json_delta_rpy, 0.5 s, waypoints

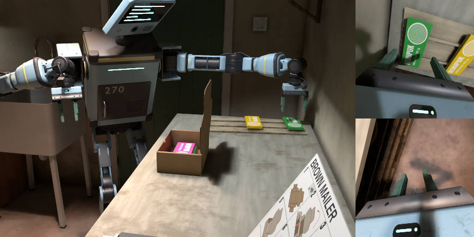R 438 -291 146, 41 -1 -91, 2 -100 2, 40. L 490 720 95, -1 1 -100, -46 -89 -1, 88. Base. Camera 1809 -360 556, -89 34 -30, 35 94 0

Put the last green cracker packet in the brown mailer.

{"right": {"position": {"x": -0.1, "y": -0.2, "z": 0.0}}, "left": {"position": {"x": 3.3, "y": 1.6, "z": -54.1}, "rotation": {"roll": -0.5, "pitch": 0.0, "yaw": 0.0}, "grip": 0.75}, "base": {"forward": 0.1, "left": -0.2, "turn_left": 0.0}}
